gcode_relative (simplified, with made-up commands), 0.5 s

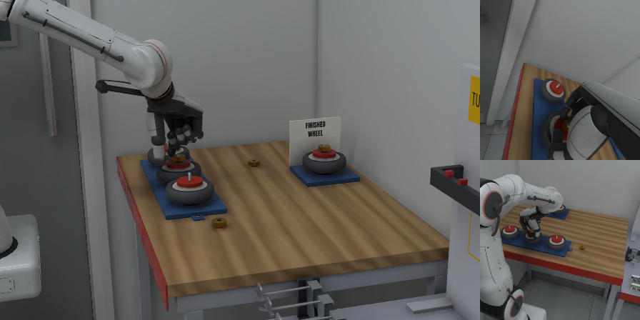R 491 95 63, 3 4 -100, 50 86 5, 16, tips 24 40 155, 24 93 156, 9 62 105, -14 57 94, -30 56 84. Base. Camera 220 -1579 590, 24 92 -30, 97 -26 -2

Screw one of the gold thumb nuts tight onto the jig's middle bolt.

G91 G1 X31.2 Y-4.9 Z-1.8 A0.0 B0.0 C0.0 S15.1
M100 (thumb) -1.3 -1.7 0.4
M100 (base) 0.1 0.4 0.0
